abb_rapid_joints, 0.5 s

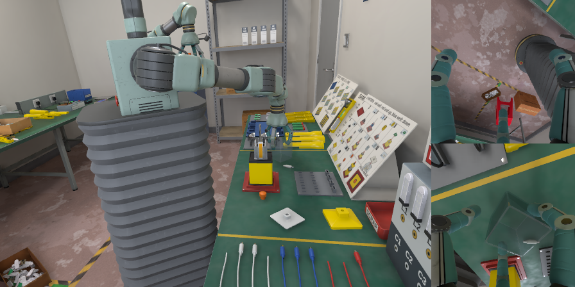R joints 78 -10 -106 42 -113 85 -74, 569 74 67, 0 0 -100, 22 -98 0, 81, tips 0 -46 147, 43 24 147, -43 24 147. L joints 150 82 -115 116 -136 158 -91, 304 451 432, 0 0 -100, 50 -87 0, 142, tips 0 82 147, 71 -41 147, -71 -41 147. Torso joints 431. Base. Camera -35 -911 532, 28 89 -37, 94 -33 -8
T_ROB_R: MoveAbsJ [77.6,-10.2,-106.1,42.1,-112.8,84.9,-73.6], vmax, fine, tool0;
T_ROB_R: g_MoveTo 81.1;
T_ROB_R: Set_thumb [0.0,-46.2,146.7];
T_ROB_R: Set_index [43.5,24.2,146.8];
T_ROB_R: Set_middle [-43.4,24.1,146.9];
T_ROB_L: MoveAbsJ [150.0,82.2,-115.4,116.3,-136.1,158.4,-91.2], vmax, fine, tool0;
T_ROB_L: g_MoveTo 142.1;
T_ROB_L: Set_thumb [0.0,82.0,146.6];
T_ROB_L: Set_index [71.1,-41.0,146.5];
T_ROB_L: Set_middle [-71.1,-41.0,146.5];
Set_torso [430.8];
Set_base [0.0,0.0,0.0];

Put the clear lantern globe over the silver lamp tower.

T_ROB_R: MoveAbsJ [88.5,-2.1,-102.2,62.1,-114.1,93.9,-61.5], vmax, fine, tool0;
T_ROB_R: g_MoveTo 66.0;
T_ROB_R: Set_thumb [0.0,-45.6,147.0];
T_ROB_R: Set_index [24.3,21.2,143.9];
T_ROB_R: Set_middle [-24.4,21.1,143.9];
T_ROB_L: MoveAbsJ [150.1,82.2,-115.4,116.4,-136.2,158.5,-91.3], vmax, fine, tool0;
Set_base [0.1,0.1,0.0];
